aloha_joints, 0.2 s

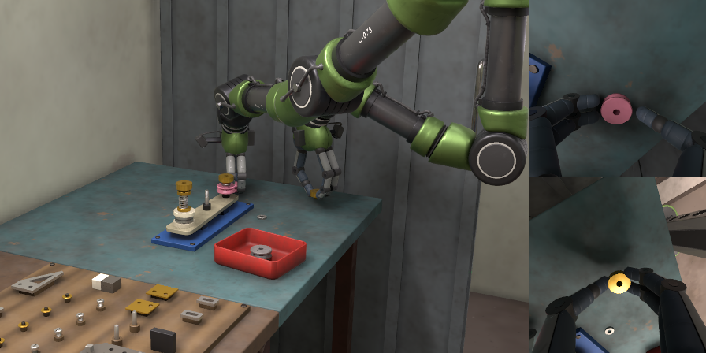R joints -3 -10 125 -13 -87 -157, 408 -220 36, -16 7 -98, -91 38 17, 18, tips 0 -18 143, 12 17 145, -12 18 145. L joints -39 47 35 20 -46 148, 608 -244 2, 0 0 -100, 48 -88 0, 44, tips 0 31 129, 12 -30 131, -12 -30 131. Torso joints 644. Base. Camera -99 1277 560, 37 -88 -30, -92 -39 2
[-0.683, 0.825, 0.612, 0.351, -0.805, 2.590, 0.35, 0.000, 0.031, 0.129, 0.012, -0.030, 0.131, -0.012, -0.030, 0.131, -0.048, -0.178, 2.181, -0.219, -1.521, -2.735, 0.14, 0.000, -0.018, 0.143, 0.012, 0.017, 0.145, -0.012, 0.018, 0.145, 0.644, 0.000, 0.000, 0.000]

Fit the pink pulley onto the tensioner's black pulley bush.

[-0.683, 0.824, 0.613, 0.352, -0.804, 2.589, 0.28, 0.000, 0.027, 0.129, 0.012, -0.025, 0.131, -0.012, -0.025, 0.131, -0.048, -0.178, 2.181, -0.219, -1.521, -2.735, 0.03, 0.000, 0.020, 0.121, 0.012, -0.015, 0.128, -0.012, -0.018, 0.125, 0.644, 0.000, 0.000, 0.000]
